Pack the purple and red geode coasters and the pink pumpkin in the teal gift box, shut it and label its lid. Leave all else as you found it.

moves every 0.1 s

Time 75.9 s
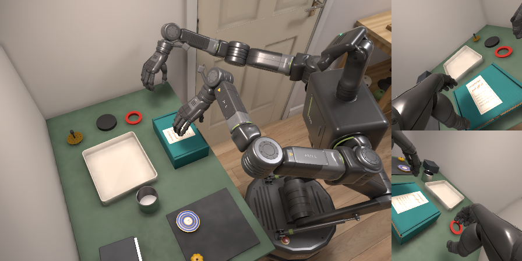C552 R468715479500598481434486426049t515515624i521578625m504579625r487580621l472582609e553699511 L502713424500600500590500543085t515503624i521403625m504402626r487403622l473403606e553675362

L530475480m500501499e510474475
L526478482e511473480
L516488489e508481489
L506496495e503491497
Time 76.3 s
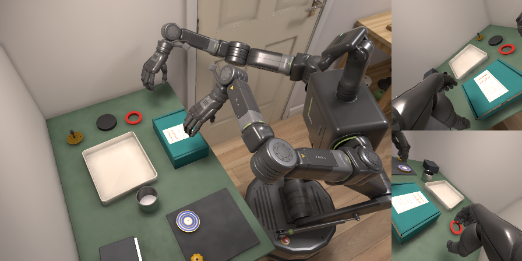C552 R468715479500598481434486426049t515515624i521578625m504579625r487580621l472582609e553699511 L511706418500600500590500543085t515503624i521403625m504404625r487403622l473403606e557665353

L501499499e501499501
Le499502501
hold
hold
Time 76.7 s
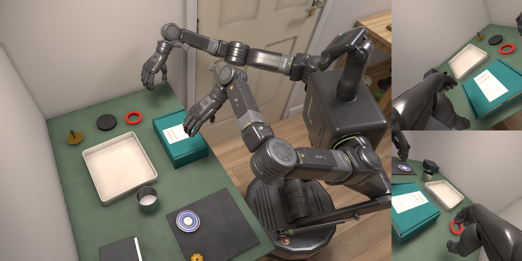C552 R468715479500598481434486426049t515515624i521578625m504579625r487580621l472582609e553699511 L511706418501600500590499543085t515503624i521403625m504404625r487403622l473403606e557665353

hold
hold
hold
hold
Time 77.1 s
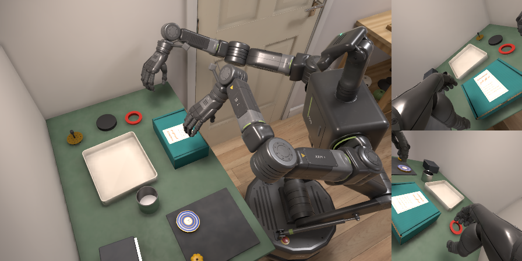C552 R468715479500598481434486426049t515515624i521578625m504579625r487580621l472582609e553699511 L511706419501600500590499543085t515503624i521403625m504404625r487403622l473403606e557665353

hold
hold
hold
hold
